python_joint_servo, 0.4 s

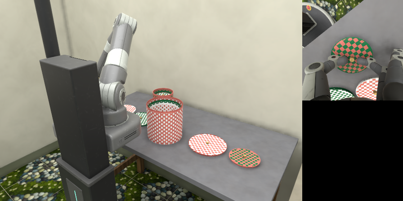R joints -26 48 39 117 -65 41 38, 303 403 13, 0 0 -100, 58 81 0, 24, tips 0 -25 157, 30 119 162, 0 22 160, -30 123 158. Torso joints 773. Base. Camera -487 -698 718, 69 60 -41, 64 -77 -3
arm.servo_j([-0.445, 0.830, 0.685, 2.045, -1.130, 0.710, 0.664])
arm.gripper.move(0.024)
arm.move_thumb(0.000, -0.025, 0.157)
arm.move_index(0.030, 0.119, 0.162)
arm.move_middle(0.000, 0.022, 0.160)
arm.move_ring(-0.030, 0.123, 0.158)
torso.move(0.773)
base.move(0.000, 0.000, 0.000)

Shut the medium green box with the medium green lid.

arm.servo_j([-0.446, 0.831, 0.684, 2.045, -1.131, 0.709, 0.666])
arm.gripper.move(0.011)
arm.move_thumb(0.000, -0.019, 0.157)
arm.move_index(0.030, 0.124, 0.156)
arm.move_middle(0.000, 0.015, 0.160)
arm.move_ring(-0.030, 0.125, 0.157)
base.move(0.000, 0.000, -0.001)
